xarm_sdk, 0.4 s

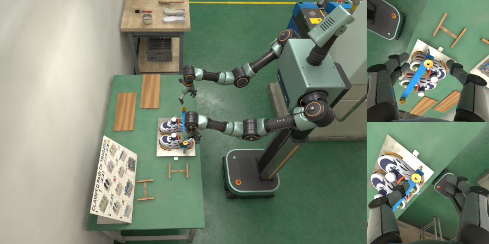R 611 -162 1080, 0 0 -100, -75 -66 0, 75, tips 0 -46 145, 12 46 146, -12 45 147. L 612 156 1080, 0 -1 -100, 89 45 0, 75, tips 0 47 146, 12 -45 147, -12 -45 146. Base. Camera 689 819 2323, -3 -54 -84, -100 3 2
right.set_servo_cartesian([611.0, -162.3, 1080.3, -179.9, -0.1, -48.3])
right.set_gripper_position(506)
right.move_thumb(0.0, -46.5, 145.2)
right.move_index(11.5, 46.0, 146.4)
right.move_middle(-11.5, 45.4, 146.7)
left.set_servo_cartesian([612.2, 155.8, 1080.4, 179.9, 0.4, 117.0])
left.set_gripper_position(507)
left.move_thumb(0.0, 47.1, 145.7)
left.move_index(11.5, -45.2, 146.5)
left.move_middle(-11.5, -45.3, 146.4)
base.move(0.0, 0.0, 0.0)

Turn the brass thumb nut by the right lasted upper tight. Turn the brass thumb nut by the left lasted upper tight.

right.set_servo_cartesian([580.3, -209.8, 1095.8, -180.2, 0.1, -48.3])
right.set_gripper_position(507)
right.move_thumb(0.0, -46.5, 145.1)
right.move_index(11.5, 46.2, 146.6)
right.move_middle(-11.5, 45.3, 146.6)
left.set_servo_cartesian([581.3, 203.7, 1095.4, 180.2, 0.1, 116.9])
left.set_gripper_position(512)
left.move_thumb(0.0, 47.1, 145.3)
left.move_index(11.5, -45.5, 146.5)
left.move_middle(-11.5, -45.4, 146.4)
base.move(-0.2, 0.0, 0.0)
